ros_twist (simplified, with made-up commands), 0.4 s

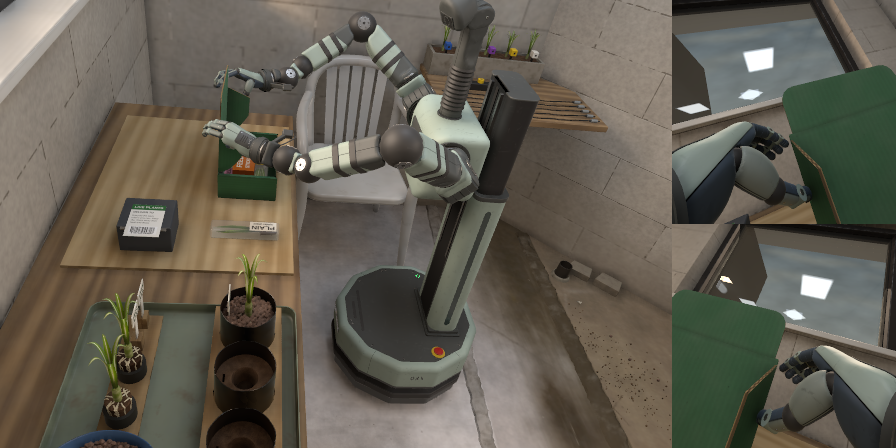R 666 -111 201, 60 63 -49, 69 -9 72, 55, tips 10 6 104, 17 74 106, 3 73 105, -10 74 102. L 665 125 200, 59 -63 -51, -70 -8 -71, 55, tips 10 -6 105, 18 -74 106, 4 -74 105, -10 -74 102. Base. Camera 555 1327 903, -14 -77 -62, -99 7 13

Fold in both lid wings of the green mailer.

right_twist: {linear: {x: 0.004, y: 0.023, z: -0.004}, angular: {x: -0.14, y: 0.09, z: 0.68}}
right_gripper: {position: 0.058}
right_thumb: {thumb_x: 0.007, thumb_y: -0.003, thumb_z: 0.002}
right_index: {index_x: 0.000, index_y: 0.000, index_z: 0.000}
right_middle: {middle_x: 0.000, middle_y: 0.000, middle_z: 0.000}
right_ring: {ring_x: 0.000, ring_y: 0.000, ring_z: 0.000}
left_twist: {linear: {x: 0.003, y: -0.023, z: -0.005}, angular: {x: 0.12, y: 0.07, z: -0.66}}
left_gripper: {position: 0.058}
left_thumb: {thumb_x: 0.008, thumb_y: 0.001, thumb_z: -0.001}
left_index: {index_x: 0.000, index_y: 0.000, index_z: 0.000}
left_middle: {middle_x: 0.000, middle_y: 0.000, middle_z: 0.000}
left_ring: {ring_x: 0.000, ring_y: 0.000, ring_z: 0.000}
cmd_vel: {linear: {x: 0.000, y: 0.000}, angular: {z: 0.000}}
